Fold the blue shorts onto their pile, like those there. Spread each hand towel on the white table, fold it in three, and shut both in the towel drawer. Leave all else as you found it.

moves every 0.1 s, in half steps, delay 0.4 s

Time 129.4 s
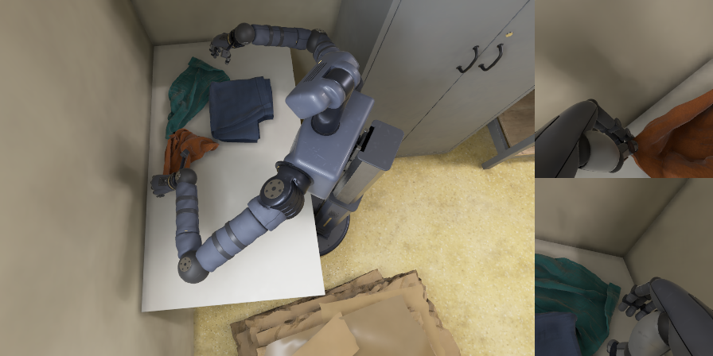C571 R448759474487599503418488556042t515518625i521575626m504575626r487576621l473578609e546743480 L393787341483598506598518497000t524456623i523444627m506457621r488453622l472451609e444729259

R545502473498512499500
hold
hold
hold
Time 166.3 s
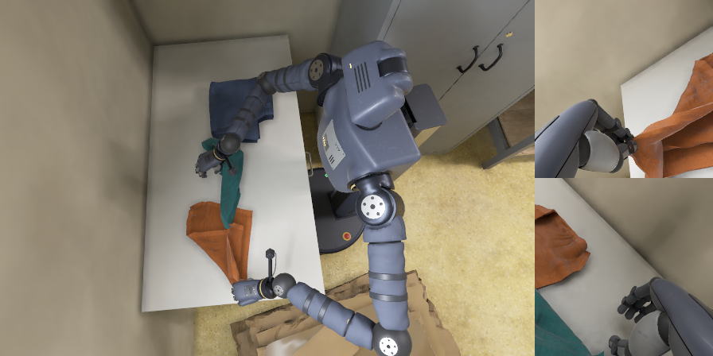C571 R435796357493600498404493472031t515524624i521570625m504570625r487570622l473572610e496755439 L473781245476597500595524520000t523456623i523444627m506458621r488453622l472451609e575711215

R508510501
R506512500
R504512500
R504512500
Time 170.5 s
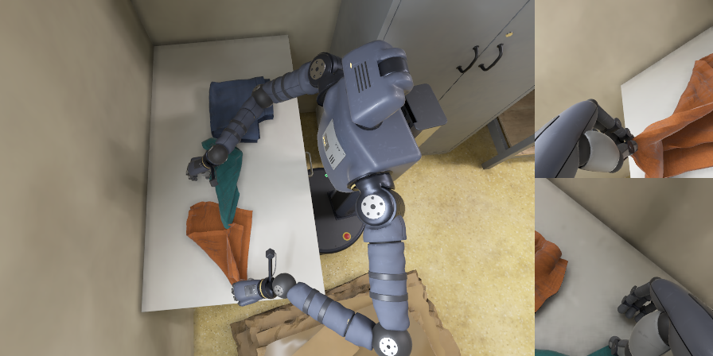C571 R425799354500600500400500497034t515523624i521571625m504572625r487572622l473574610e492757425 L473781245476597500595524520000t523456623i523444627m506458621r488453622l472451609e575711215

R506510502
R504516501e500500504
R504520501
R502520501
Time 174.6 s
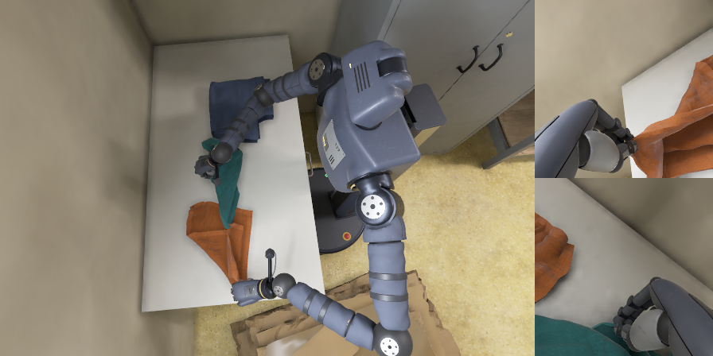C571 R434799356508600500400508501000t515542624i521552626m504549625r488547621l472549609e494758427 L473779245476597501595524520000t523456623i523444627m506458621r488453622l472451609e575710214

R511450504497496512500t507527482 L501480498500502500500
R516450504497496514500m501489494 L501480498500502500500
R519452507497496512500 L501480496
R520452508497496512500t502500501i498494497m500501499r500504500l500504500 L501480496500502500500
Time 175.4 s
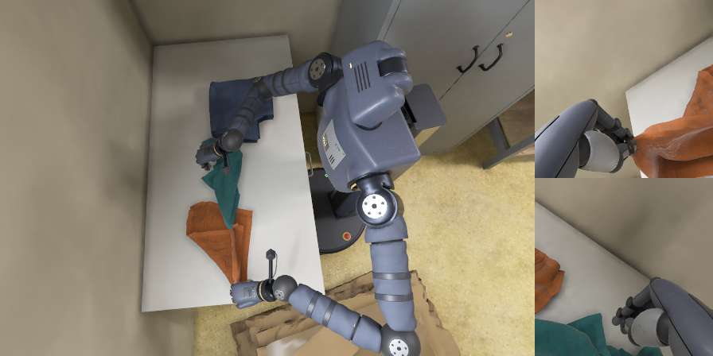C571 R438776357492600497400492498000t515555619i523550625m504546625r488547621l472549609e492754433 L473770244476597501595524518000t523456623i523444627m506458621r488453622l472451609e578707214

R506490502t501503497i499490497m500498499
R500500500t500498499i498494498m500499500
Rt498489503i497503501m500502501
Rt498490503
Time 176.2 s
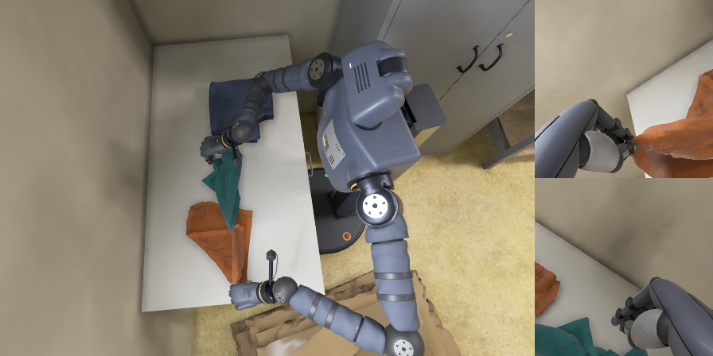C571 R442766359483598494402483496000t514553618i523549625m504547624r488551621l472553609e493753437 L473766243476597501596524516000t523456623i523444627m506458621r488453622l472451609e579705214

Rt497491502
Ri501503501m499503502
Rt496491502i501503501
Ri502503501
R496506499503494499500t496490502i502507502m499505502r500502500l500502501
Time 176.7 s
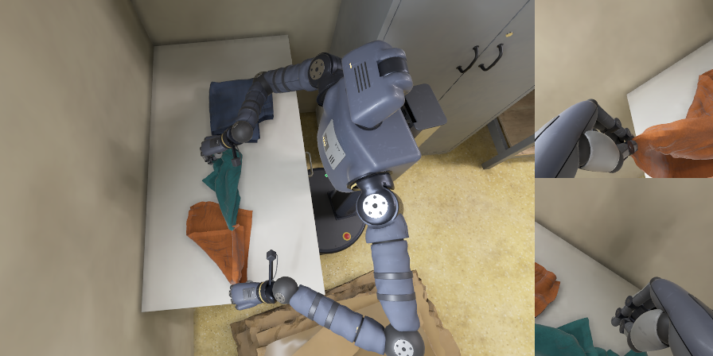C571 R442766359483598494402483496000t514553617i524548625m504547624r488551621l472553609e493753437 L473766243476597501596524516000t523456623i523444627m506458621r488453622l472451609e579705214

R490518494504482495500t496481504i503513503m499513503r499510501l499509501
R486526492505474493500t495471503i502523504m499522503r500517501l499517501e496484520
R485530494505472493500t495470503i502522503m500522502r500519500l500517500
R485530494505472493500t499483501i501518502m501514500
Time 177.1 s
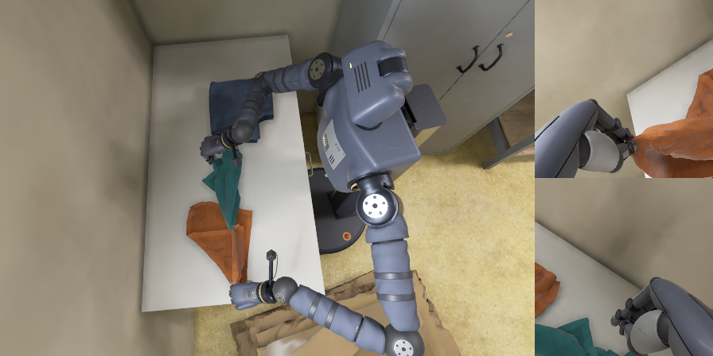C571 R442766359483598494402483496000t514551617i524548625m503546624r488551621l472553609e493753437 L473766243476597501596524517000t523456623i523444627m506458621r488453622l472451609e579705214

R486530492505470493500t502493501i500511500m501507499l501507499
R488530493505470493500t503499502i498507499
R487532495505472493500i498504499
R489532496506472491500t502501502i498504499
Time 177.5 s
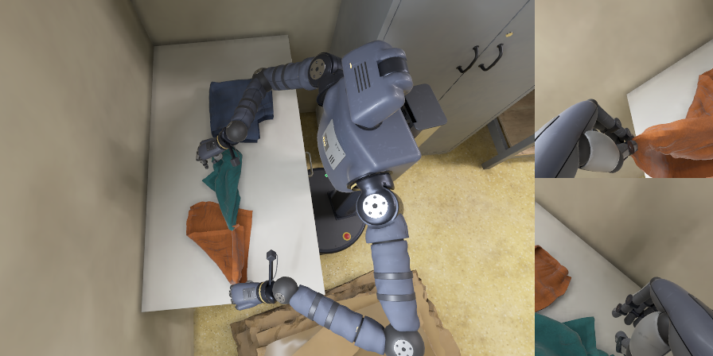C571 R440771358488599495403487479023t510527620i526565629m502565627r487566622l471568610e492750440 L473766243476597501596524517000t523456623i523444627m506458621r488453622l472451609e579705214

R489534496506472491500i498504499
R489534496505472493500i498504498
R491532496505472493500t501501501i499504498
R493534497505474493500t501501501
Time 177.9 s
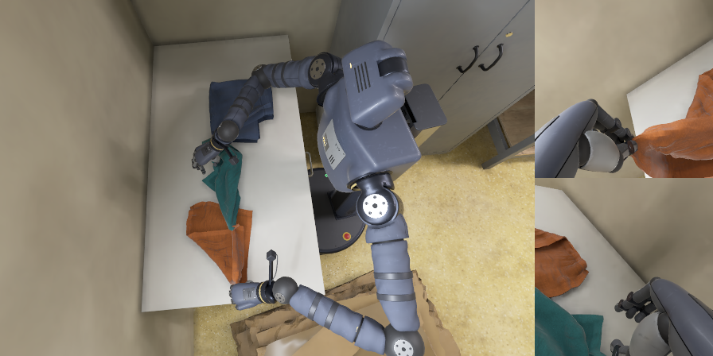C571 R437778356494600497409494458037t512520622i524572629m503572626r487572622l472575609e492748442 L473766243476597501596524517000t523456623i523444627m506458621r488453622l472451609e579705214

R493536497502480494500i500498498m501500500
R493536497501488496500t502501501i499497498
R494536498501492498500i499497498
R496538499
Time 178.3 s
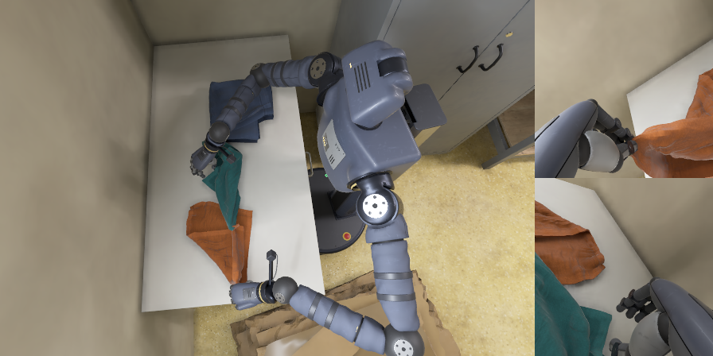C571 R435785356500600501420501440038t513520623i522574628m503572626r487572622l472575609e490746442 L473766243476597501596524517000t523456623i523444627m506458621r488453622l472451609e579705214

R496538499503496499500
R498530499
R497514501
hold
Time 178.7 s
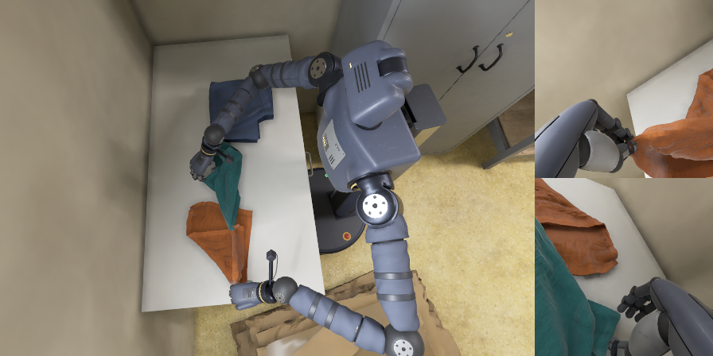C571 R433793355503600503428505431036t515522624i521572626m504572626r487572622l472575609e489747440 L473766243476597501596524517000t523456623i523444627m506458621r488453622l472451609e579705214

hold
hold
R502504501497500503500
R504510500494500504500
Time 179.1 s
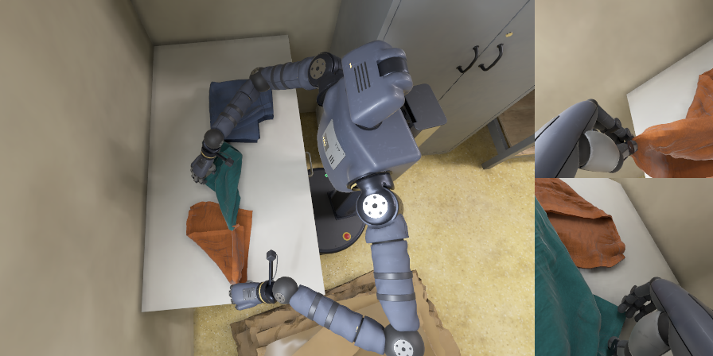C571 R433799355504600504429506430035t515522624i521572625m504572626r487572622l472575609e490748439 L473766243476597501596524517000t523456623i523444627m506458621r488453622l472451609e579705214

R504512501493500506500
R502512501493500506500
R503512499493500506500
R503510499495500507500
R504508500
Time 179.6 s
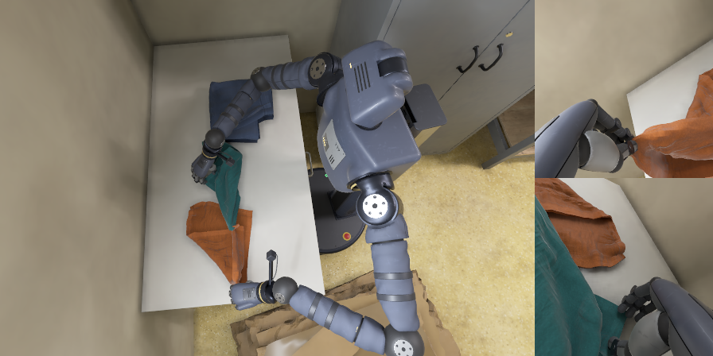C571 R433800355502600502429503430035t515522624i521572625m504572626r487572622l472575609e491749440 L473766243476597501596524517000t523456623i523444627m506458621r488453622l472451609e579705214

L500500500
hold
hold
hold
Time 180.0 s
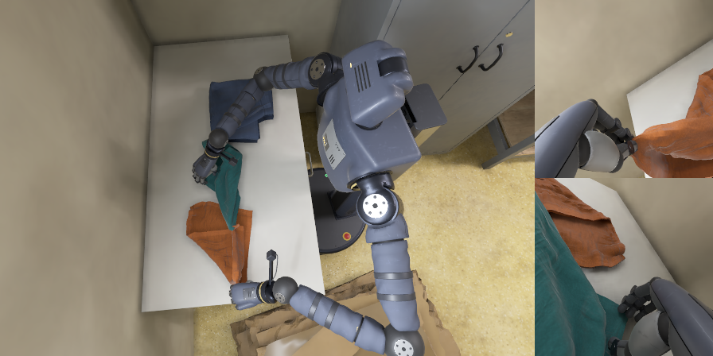C571 R433802355497600498429496430035t515522624i521572625m504572626r487572622l472575609e494751441 L473766243476597501596524516000t523456623i523444627m506458621r488453622l472451609e579705214

R500510500501500496500t501499500
R500510500505500493500
R500510500
hold
hold
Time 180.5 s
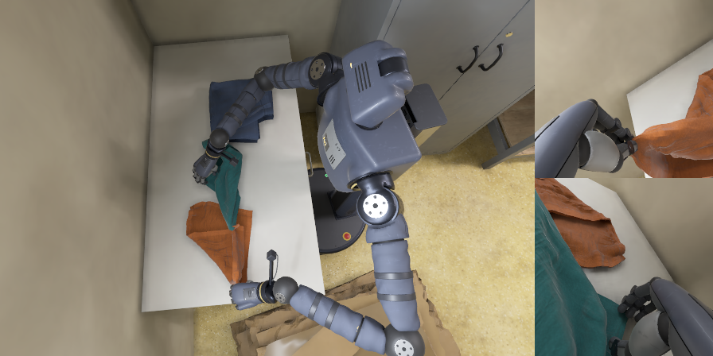C571 R433802355497600498429496430035t514522624i521572625m504572626r487572622l472575609e494751441 L473766243476597501596524516000t523456623i523444627m506458621r488453622l472451609e579705214

Rt501503501i500497501m500496500r500496500l500496500
Rt501504500i500496500m500495500r500495500l500495500
R502510501i500495500m500495500r500495500l500495500
Rt500506500i500493500m500495500r500495500l500495500
Rm500495500r500495500l500495500
Ri500494500m500495500r500495500l500495500
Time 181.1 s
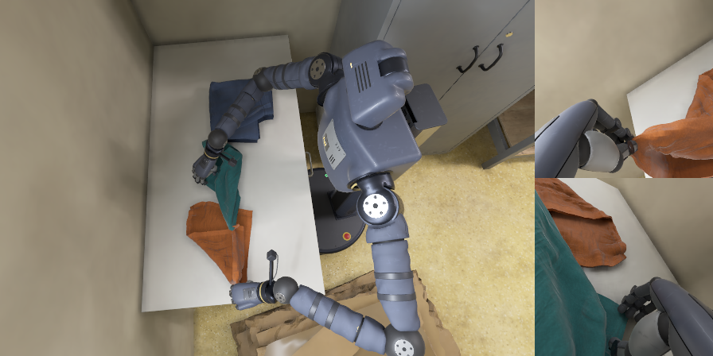C571 R433802355500600499429499430035t515522624i521571625m504571625r487572622l472574609e493750440 L473766243476597501596524517000t523456623i523444627m506458621r488453622l472451609e579705214

Rt500506500i500493500m500495500r500495500l500495500
Rt501506500i500493500m500495500r500495500l500495500
Rt501507500i500493500m500495500r500495500l500495500
Rt501507499i500493499m500495500r500495500l500495500
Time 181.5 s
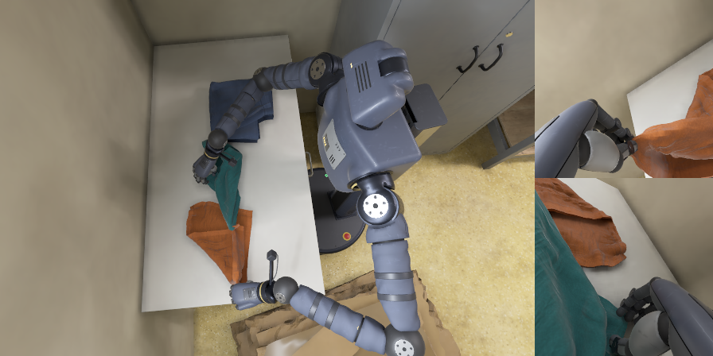C571 R433802355500600499429499430024t515525625i521564626m504565625r487565622l472567609e493750440 L473766243476597501596524517000t523456623i523444627m506458621r488453622l472451609e579705214

Rt500507499i500493499m500495500r500495500l500495500
Rt500507499i500493499m500495500r500495500l500495500
Rm500495500r500495500l500495500
Rt500501500i500494499m500495500r500494500l500495500
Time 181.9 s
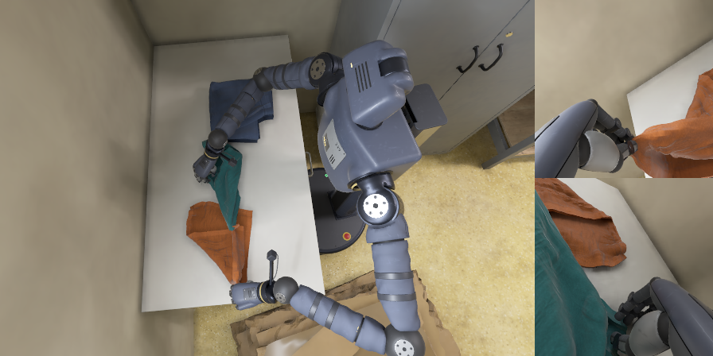C571 R433802355500600499429499430013t515529625i521557626m504559625r487559622l472561609e493750440 L473766243476597501596524516000t523456623i523444627m506458621r488453622l472451609e579705214

Rm500495500r500494500l500495500
Rt500504499i500497499m500499499l500495500
Rt502521493i498490496m500496497
Rt504537484i497482491m500492495
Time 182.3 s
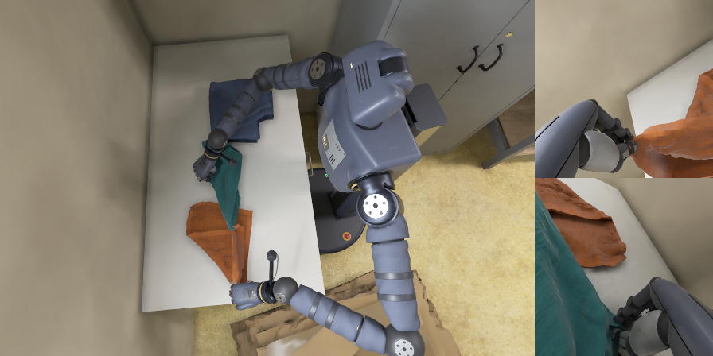C571 R433802355500600499429499430004t515533625i521551626m504553625r487553622l472555609e493750440 L473766243476597501596524516000t523456623i523444627m506458621r488453622l472451609e579705214

Rt507547475i497475487m501488494
hold
Rt506544475i496474486
R503510503t506545474i496473486m503490495
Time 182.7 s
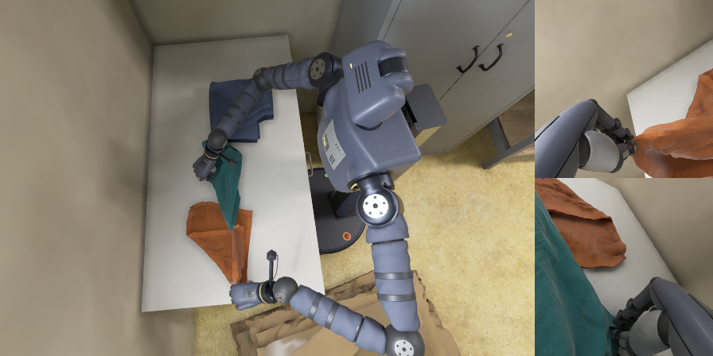C571 R433802354499600499429499430002t515532625i521549625m504550625r487547622l472549609e493750440 L473766243476597501596524517000t523456623i523444627m506458621r488453622l472451609e579705214

hold
hold
Rt507545474m503489494
hold
hold
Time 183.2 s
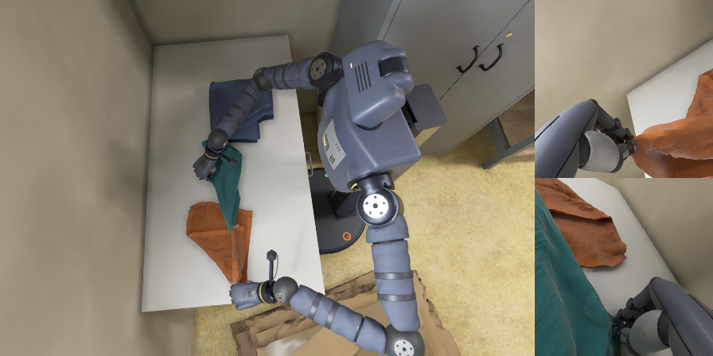C571 R433802355499600499429499430000t515536625i522550626m502547624r487547622l472549609e493750440 L473766243476597501596524516000t523456623i523444627m506458621r488453622l472451609e579705214

R503510503
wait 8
R501506503
R501502503
R501496503
R499492502
R498488499
R498484499500502500500
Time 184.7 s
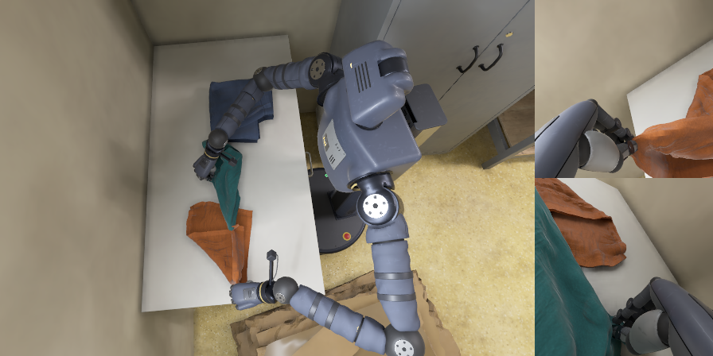C571 R433802355500600499429499430000t515536625i522551626m503548625r487547622l472549609e493750440 L473766243476597501596524517000t523456623i523444627m506458621r488453622l472451609e579705214

R498482499499504502500
R497482501499506504500t507544474
R497480501497506503500
R496478500497504503500
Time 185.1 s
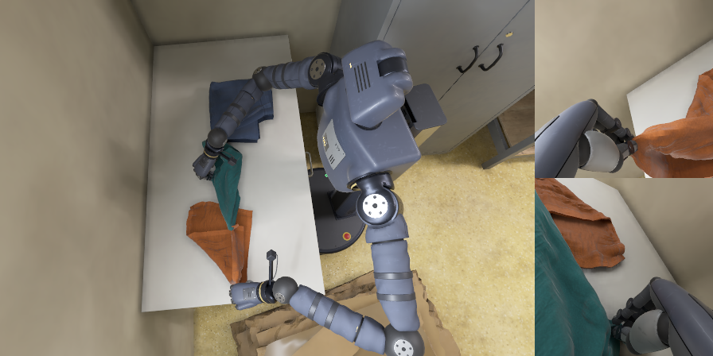C571 R433800355500600500429500430000t514537624i522550626m503548625r487547622l472549609e493750441 L473766243476597501596524516000t523456623i523444627m506458621r488453622l472451609e579705214

R496478500497506503500e496492505
R496478499
R498486499499504502500
hold
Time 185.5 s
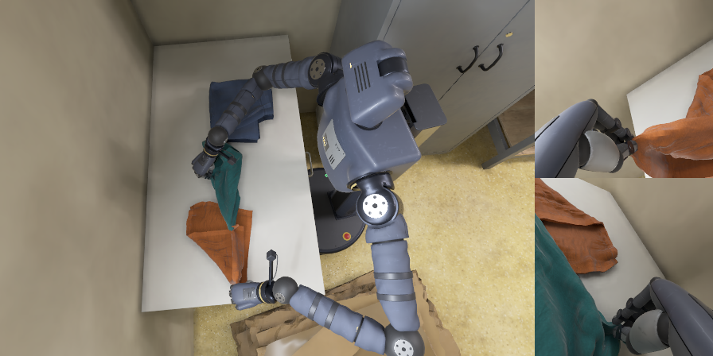C571 R433796355498600498426497433000t514537624i522550626m503548625r487547622l472549609e493749441 L473766243476597501596524516000t523456623i523444627m506458621r488453622l472451609e579705214

R500500500
hold
hold
hold
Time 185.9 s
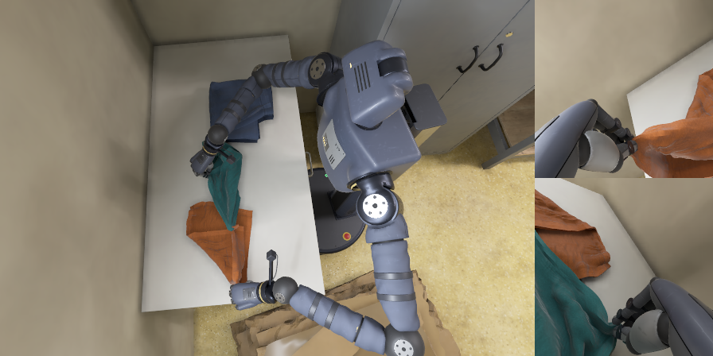C571 R432792355496600497424495435000t514538624i522550626m503548625r487547622l472549609e492748442 L473766243476597501596524517000t523456623i523444627m506458621r488453622l472451609e579705214

hold
R502488501497504501500
R501476503495508502500
R501472503494512504500
R503472503494512504500
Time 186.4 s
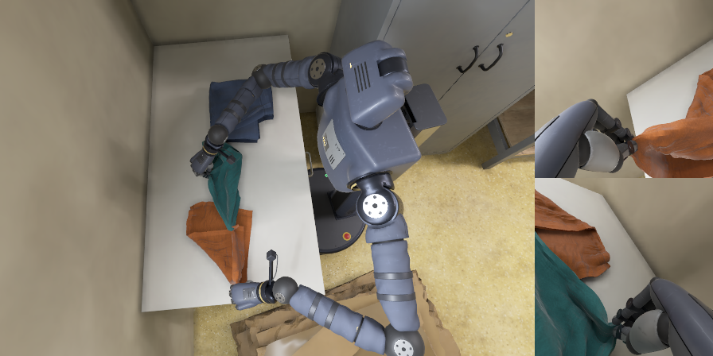C571 R432792355496600497424495435000t514538624i522550626m503548625r487547622l472549609e492748442 L473766243476597501596524517000t523456623i523444627m506458621r488453622l472451609e579705214

R503472503494512504500
R503470503494510504500
R505472504495510502500
R505470504496512505500
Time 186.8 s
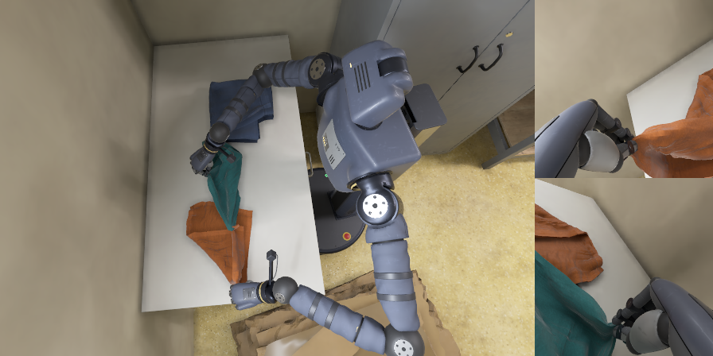C571 R432788355494600494420491441000t514538624i522550626m503548625r487547622l472549609e493748443 L473766243476597501596524516000t523456623i523444627m506458621r488453622l472451609e579705214

R507470505496514505500
R510470506496514505500
R514470508496514505500
R517470507496514505500
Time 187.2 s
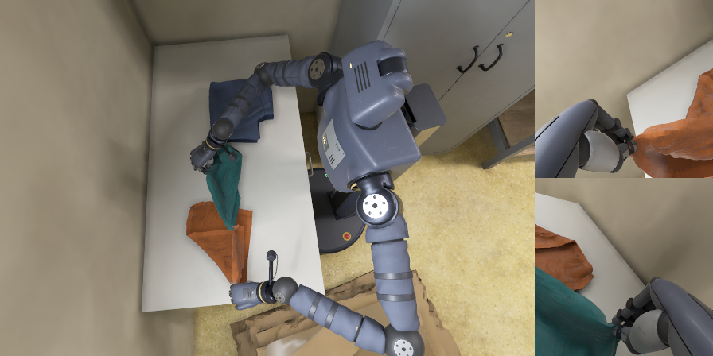C571 R433781356490599490416487448000t514538624i522550626m503548625r487547622l472549609e494748445 L473766243476597501596524516000t523456623i523444627m506458621r488453622l472451609e579705214

R520468508498514506500
R522466509498512506500
R525468508496512505500
R525470508496512505500
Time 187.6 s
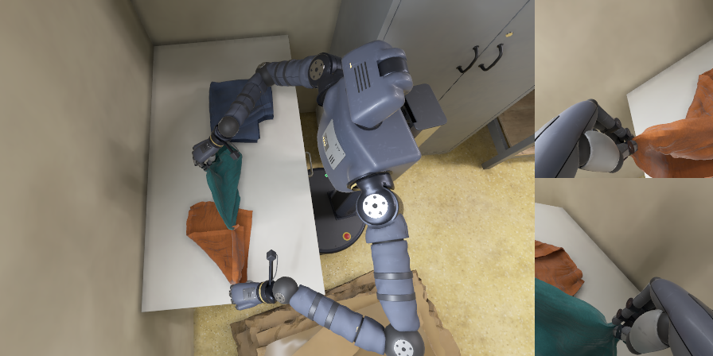C571 R435775357485598488411482457000t514538624i522550626m503548625r487547622l472549609e496749445 L473766243476597501596524516000t523456623i523444627m506458621r488453622l472451609e579705214

R515480506499508504500
hold
R500500500
hold
